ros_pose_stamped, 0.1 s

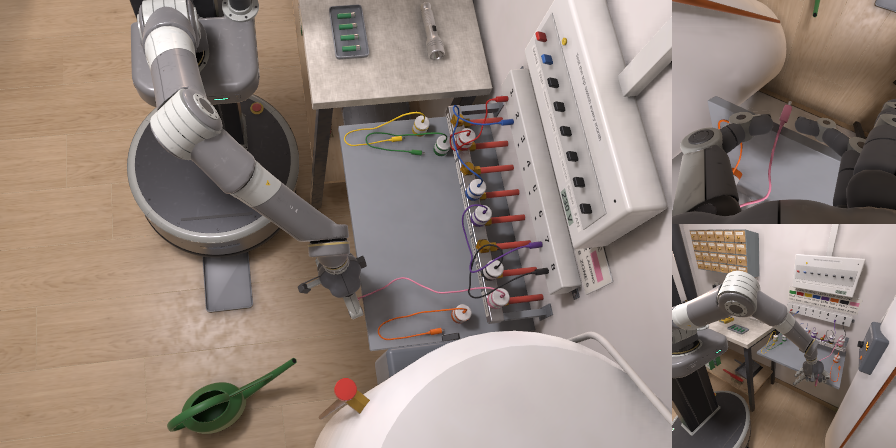R 639 357 9, 26 20 -94, -92 -23 -31, 27, tips 0 -26 158, 30 125 157, 0 24 160, -30 125 157. Base. Camera 955 190 1597, -30 9 -95, 11 99 6
pose: {position: {x: 0.6385, y: 0.3570, z: 0.0087}, orientation: {x: -0.782, y: 0.600, z: -0.045, w: 0.162}}
gripper: {position: 0.0267}
thumb: {thumb_x: 0.0000, thumb_y: -0.0259, thumb_z: 0.1580}
index: {index_x: 0.0303, index_y: 0.1247, index_z: 0.1571}
middle: {middle_x: 0.0000, middle_y: 0.0240, middle_z: 0.1598}
ring: {ring_x: -0.0303, ring_y: 0.1251, ring_z: 0.1566}
base: {forward: 0.0000, left: 0.0000, turn_left: 0.000}

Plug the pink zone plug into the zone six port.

pose: {position: {x: 0.6395, y: 0.3536, z: 0.0055}, orientation: {x: -0.773, y: 0.609, z: -0.048, w: 0.170}}
thumb: {thumb_x: 0.0000, thumb_y: -0.0263, thumb_z: 0.1581}
index: {index_x: 0.0303, index_y: 0.1246, index_z: 0.1572}
middle: {middle_x: 0.0000, middle_y: 0.0241, middle_z: 0.1597}
ring: {ring_x: -0.0303, ring_y: 0.1261, ring_z: 0.1562}
